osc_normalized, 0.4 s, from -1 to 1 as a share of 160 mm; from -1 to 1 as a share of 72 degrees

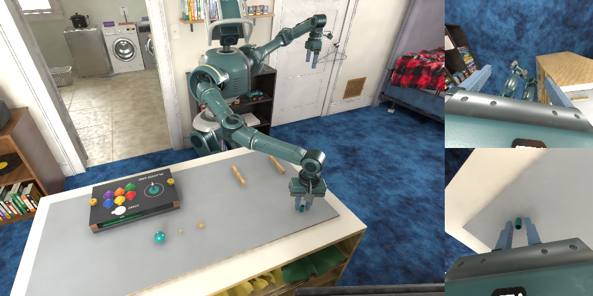R 597 -438 894, 1 0 -100, -89 -47 -1, 26. L 370 347 1168, 0 0 -100, 50 -86 0, 110. Base. Camera 662 -1070 1573, -43 69 -58, 85 52 -2

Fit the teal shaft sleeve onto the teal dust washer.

[0.003, -0.001, -0.002, 0.000, 0.000, 0.000, 1.00, 0.000, 0.000, 0.000, 0.000, 0.000, 0.000, -1.00, 0.000, 0.000, 0.000]
